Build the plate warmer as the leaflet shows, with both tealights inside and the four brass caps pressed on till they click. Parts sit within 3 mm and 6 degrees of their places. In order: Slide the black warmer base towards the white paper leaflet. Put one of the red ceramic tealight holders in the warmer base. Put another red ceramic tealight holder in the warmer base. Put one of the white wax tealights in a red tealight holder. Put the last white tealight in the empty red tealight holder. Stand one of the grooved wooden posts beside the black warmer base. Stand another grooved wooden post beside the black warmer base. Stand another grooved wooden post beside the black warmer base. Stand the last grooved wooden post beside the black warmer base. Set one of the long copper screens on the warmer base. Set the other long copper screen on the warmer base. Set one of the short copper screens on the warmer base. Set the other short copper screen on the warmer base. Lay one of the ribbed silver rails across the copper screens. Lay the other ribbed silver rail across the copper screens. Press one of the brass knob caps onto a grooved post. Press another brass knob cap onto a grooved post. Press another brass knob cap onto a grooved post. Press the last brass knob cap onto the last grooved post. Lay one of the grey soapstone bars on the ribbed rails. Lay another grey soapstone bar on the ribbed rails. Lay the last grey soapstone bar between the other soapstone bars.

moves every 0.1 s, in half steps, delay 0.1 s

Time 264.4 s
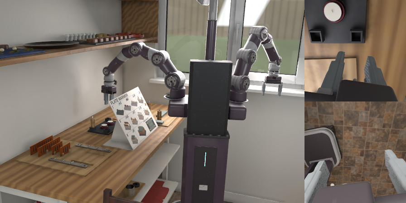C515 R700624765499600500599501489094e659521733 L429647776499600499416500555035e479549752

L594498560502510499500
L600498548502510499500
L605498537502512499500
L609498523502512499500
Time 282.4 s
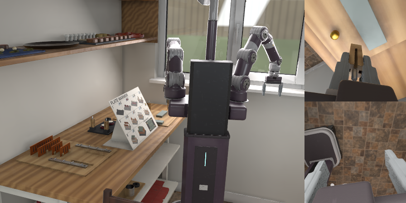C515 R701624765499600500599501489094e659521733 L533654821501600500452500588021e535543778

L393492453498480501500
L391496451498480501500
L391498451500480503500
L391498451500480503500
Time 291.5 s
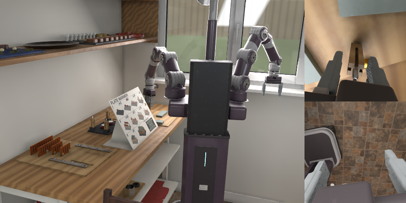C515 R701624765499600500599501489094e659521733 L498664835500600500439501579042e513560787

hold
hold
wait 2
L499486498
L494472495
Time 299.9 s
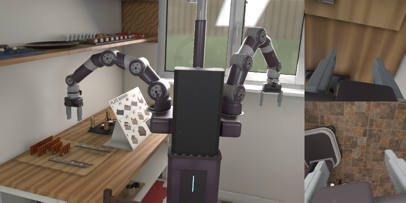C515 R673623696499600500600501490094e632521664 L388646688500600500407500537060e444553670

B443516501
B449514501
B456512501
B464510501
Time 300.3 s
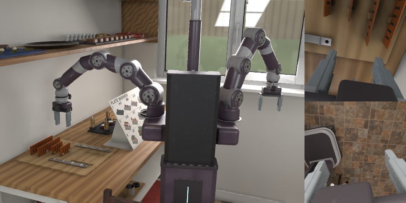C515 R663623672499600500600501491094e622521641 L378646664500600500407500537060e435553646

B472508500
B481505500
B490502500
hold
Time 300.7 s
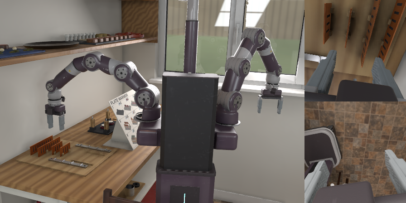C515 R659623661499600500600501491094e618521629 L374646652500600500407500537060e430553634

hold
hold
hold
hold
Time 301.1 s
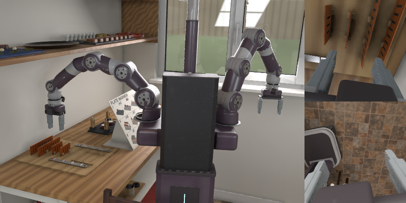C515 R659624660499600500600501491094e618521628 L374646651500600500407500537060e430553633

hold
hold
L499498498
L484504494501500502500
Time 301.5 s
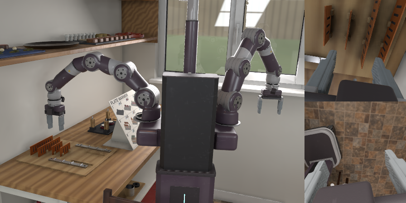C515 R659624660499600500600501491094e618521628 L374646651500600500407500537060e430553633

L465512493501500504500
L450522489501500504500
L446526490502500506500
L460530492
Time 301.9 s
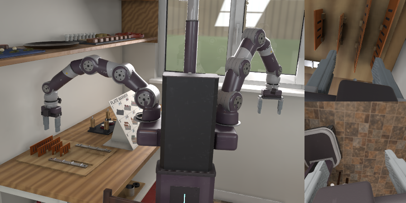C515 R659624660499600500600501491094e618521628 L367648650498600500407498537060e427559633

L479526495
L493514497
L499502498
hold
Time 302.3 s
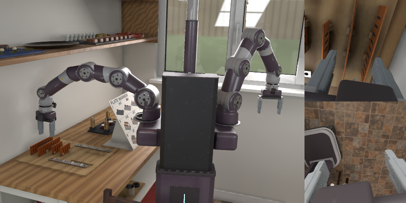C515 R659623660499600500600501491094e618521628 L362654649497600501407497537060e423566632

hold
L509510499499500498482
L515524497498500497466
L518534494498500497500
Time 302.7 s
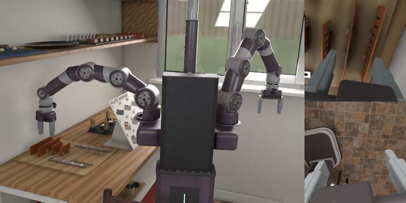C515 R659624660499600500600501491094e618521628 L362655648497600501407497537056e423566632

L516536496498500497500
L512540496
L506540498
L502534499
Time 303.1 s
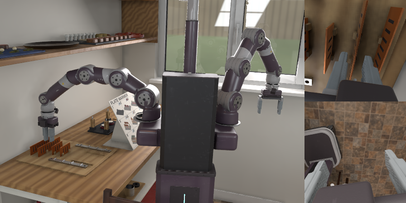C515 R659624660499600500600501491094e618521628 L365663648500600499407500537026e422570633

L500524500
L502512499
hold
L502498499
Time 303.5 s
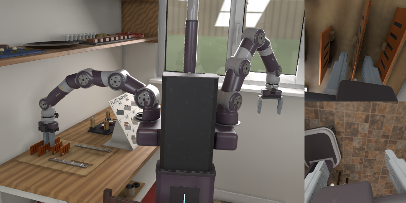C515 R659623660499600500600501491094e618521628 L365668648500600499407500537026e421574633

hold
L502498499502500499474
hold
hold
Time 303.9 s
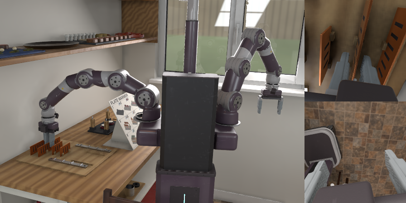C515 R659624660499600500600501491094e618521628 L365669648500600500407500537022e421574633

hold
hold
hold
L509496496
L520496493
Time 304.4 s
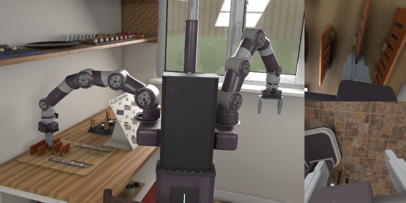C515 R659624660499600500600501491094e618521628 L365669648500600500407500537002e421574633

L529498489500500500500
L533498488
L532496487
L529496489
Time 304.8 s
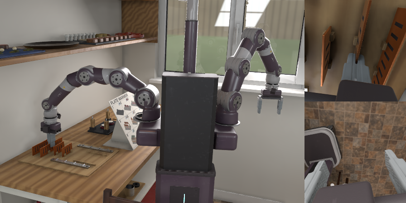C515 R659623660499600500600501491094e618521628 L368669647499600500407499537002e423570632

L525498490
L520498493
L514498495
hold
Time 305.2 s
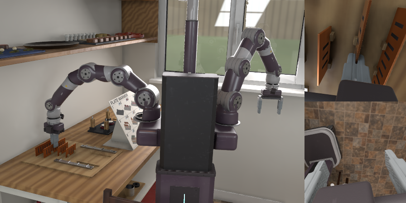C515 R659623660499600500600501491094e618521628 L373669645499600500407499537002e425566631

hold
hold
hold
L504478499
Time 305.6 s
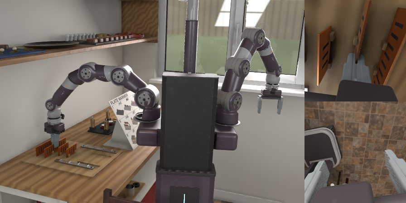C515 R659623660499600500600501491094e618521628 L373669645499600500407499537002e425566631

L506458498
L513434498500498500500
L526424496500496500500
L548418495500492500500
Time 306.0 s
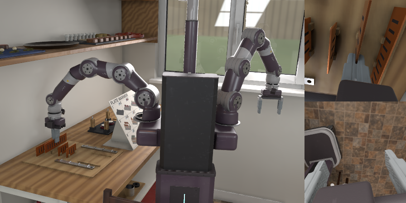C515 R659624660499600500600501491094e618521628 L375659644499600500407499536002e427560631

L570422494499490498500
L580430494499488498500
L580438492500488497500
L566452492500490497500
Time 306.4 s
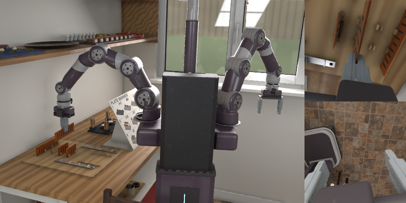C515 R659624660499600500600501491094e618521628 L389645643498600500404499529002e438543629

L546466496500494497500
L523482498499496498500
hold
hold
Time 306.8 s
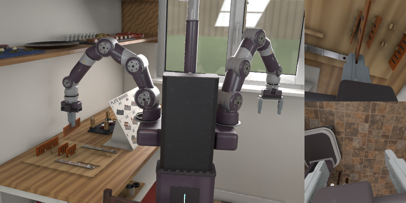C515 R659624660499600500600501491094e618521628 L398639642499600500403499525002e447535628

hold
L502498499
B507499496
B518498489
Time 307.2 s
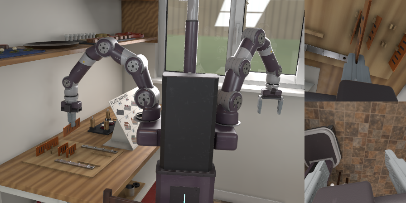C515 R659624660499600500600501491094e618521628 L397639642500600499403500524002e447535628

B532497481
B544495474
B554493468
B560492464
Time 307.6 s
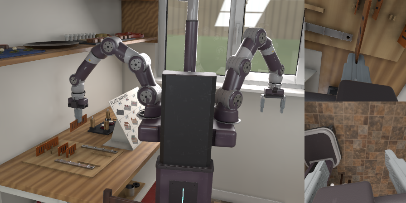C515 R665623667499600500599501485094e622521636 L404639665500600500405500530002e451535644

B563492462
B564492461
B562492462
B557492466
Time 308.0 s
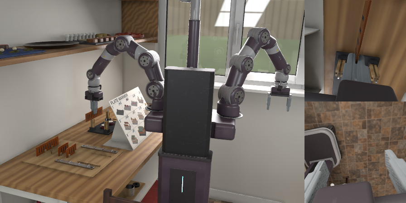C515 R679624679499600500597501474094e632521652 L419639706499600499409500541002e463535679

B549494471
B537496477
B525497485
B511499493
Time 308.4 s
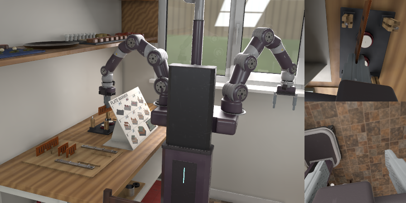C515 R689624686499600499594501467094e641521664 L431639732499600499412500547002e475535706

hold
hold
hold
hold
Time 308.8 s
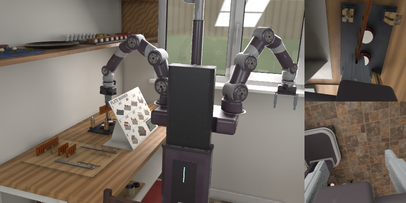C515 R690623686499600500594501466094e642521666 L433639735500600500412500548002e477535709

hold
hold
hold
hold
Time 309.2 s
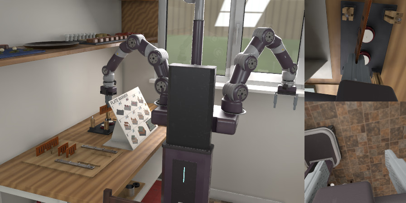C515 R690624686499600500594501466094e642521666 L433639736499600499412500548002e477535709

hold
hold
L490498518501498498500
L482498534504494498500
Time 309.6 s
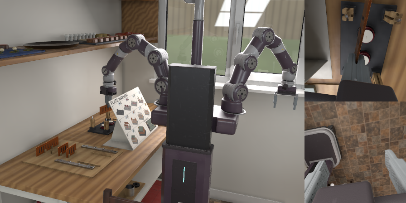C515 R690624686499600500594501466094e642521666 L433639736500600500412500548002e477535709

L477502541504494498500
L477506538504494498500
L478512536504494498500
L475512537504494501500
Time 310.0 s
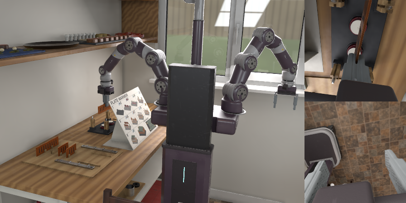C515 R690624686499600500594501466094e642521666 L429640743501600502411501545002e473539713

L476506532503494500500
L477496528504494498500
L472492521504494498500
L467496515504496501500
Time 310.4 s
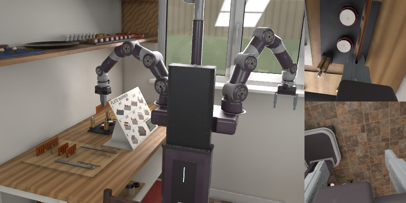C515 R690624686499600500594501466094e642521666 L423641751503600504409501540002e469545717

L473502504503496500500
L482506493503496500500
hold
hold
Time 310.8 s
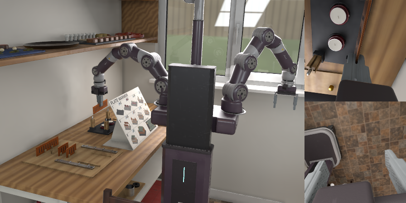C515 R690624686499600500594501466094e642521666 L418642752503600506407500538002e466548717

hold
L501498498
hold
L501500498
L501504498
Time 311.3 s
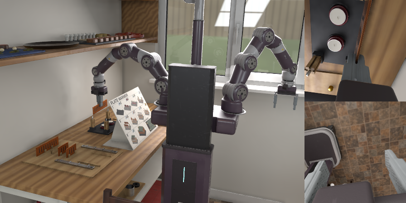C515 R690624686499600500594501466094e642521666 L418642752503600506407500538002e466548717

L503508497
L501510498
L501510498
L501510498
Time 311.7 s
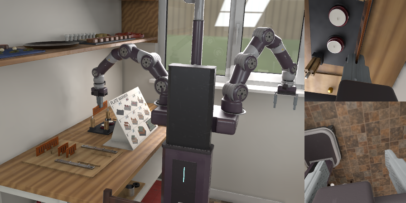C515 R690624686499600500594501466094e642521666 L418644751503600506407500538002e465549717

L501508498
L503508497
L503508497
L501510498
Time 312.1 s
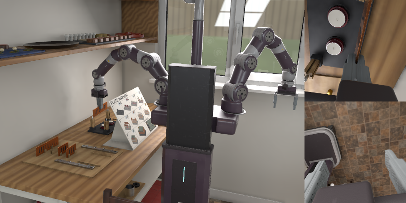C515 R690624686499600500594501466094e642521666 L418647751503600506407500538002e465550717

L501510498
L501510498
L501506498
L501502496
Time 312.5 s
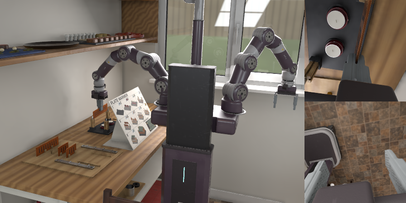C515 R690624686499600500594501466094e642521666 L418649751503600506407500538002e464552718

L501502496497500500500
L500506497494500501500
L502508501493500502500
L500508503495500503500
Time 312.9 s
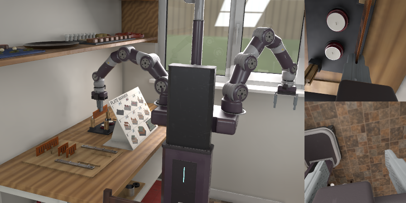C515 R690624686499600500594501466094e642521666 L418651751503600503407501538002e463553718

L502510501
L503510500497500503500
L503508500
L503508500497500500500
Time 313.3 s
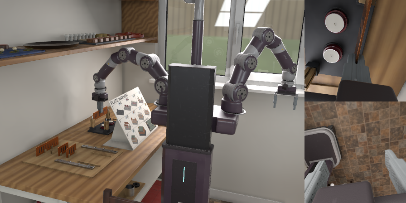C515 R690624686499600500594501466094e642521666 L418653751500600501407500538002e463554720

L501508498
L501510498
L501510498
L501510498
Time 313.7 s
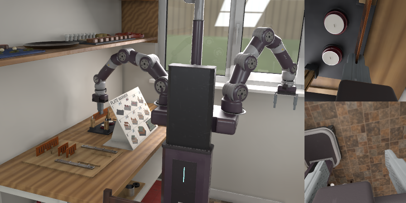C515 R690624686499600500594501466094e642521666 L418656751501600500407501538002e463556721

L501508498
L501508498
L501508498
L501510498
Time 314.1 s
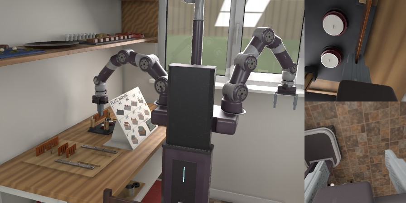C515 R690624686499600500594501466094e642521666 L418658751501600500407501538002e462558721

L501510498
L501508498
L501508498
L501508498
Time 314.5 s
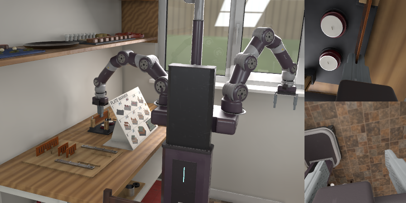C515 R690624686499600500594501466094e642521666 L418661751501600500407501538002e462559722

L501510498
L501508498
hold
hold
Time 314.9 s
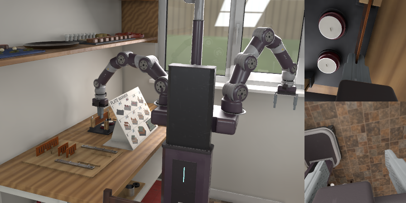C515 R690624686499600500594501466094e642521666 L418663752501600500407501538002e461561722

L501498498500500500514
hold
hold
hold
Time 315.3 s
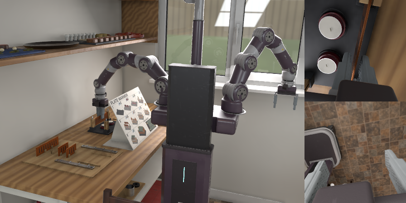C515 R690624686499600500594501466094e642521666 L418663751501600499407501538016e461561722

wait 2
L501480498
L501460498500500500515
L496442502502502501500
L491436505502504501528
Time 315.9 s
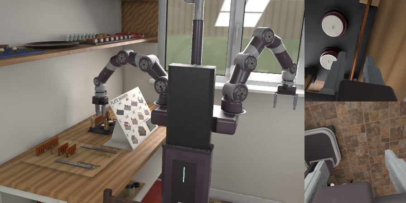C515 R690624686499600500594501466094e642521666 L418658751501600500407501538031e462558722

L484448507500508500500
L480466509498510499500
L484482507
L493494502500502500500
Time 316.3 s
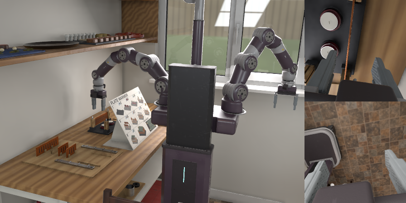C515 R690624686499600500594501466094e642521666 L414648753500600500410501543060e463555721

hold
hold
hold
B494501503
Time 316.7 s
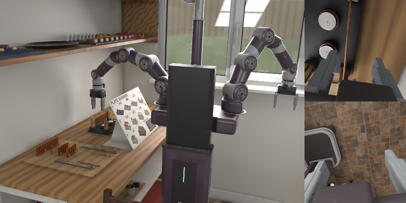C515 R690624686499600500594501466094e642521666 L414648753500600500410500543060e463555721

B483502509
B469502516
B458503522
B448504528
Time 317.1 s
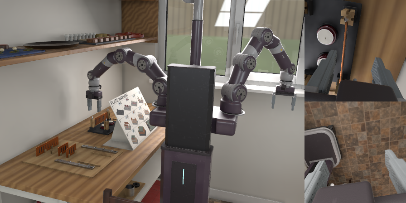C515 R686624683499600499595501469094e639521662 L407648742500600499409500540060e458555712

B441504532
B435504534
B433504535
B434505535
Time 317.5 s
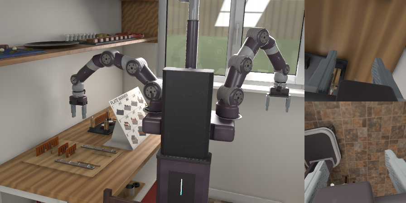C515 R672624671499600500597501478094e629521647 L390648703500600500405500532060e444555681

B438504534
B443504531
B451504526
B461503520
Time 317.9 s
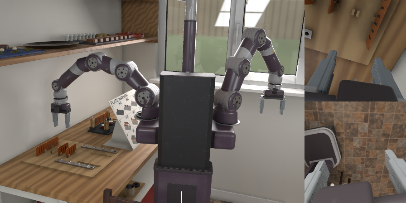C515 R660623658499600500599501487094e619521630 L376648663500600500403500523060e432555646

B473502514
B486501508
hold
hold
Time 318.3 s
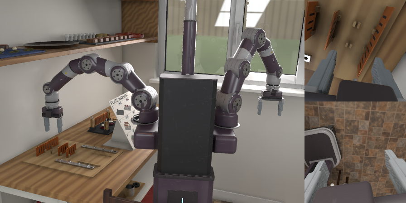C515 R656623652499600500600501491094e615521621 L372648647500600500402500519060e427555629

hold
hold
hold
hold
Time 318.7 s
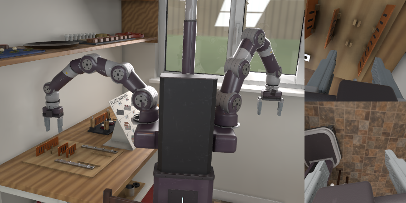C515 R656624653499600499600501491094e615521621 L372648648500600500402500519060e427555629

hold
L498498501
L481502504501508504500
L460506507501516509500
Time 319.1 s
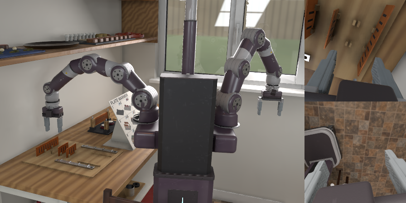C515 R656624653499600500600501491094e615521621 L371648648500600500402500520060e427555629

L444512508503522510500
L438518510504522512500
L454522508503518510500
L476522505
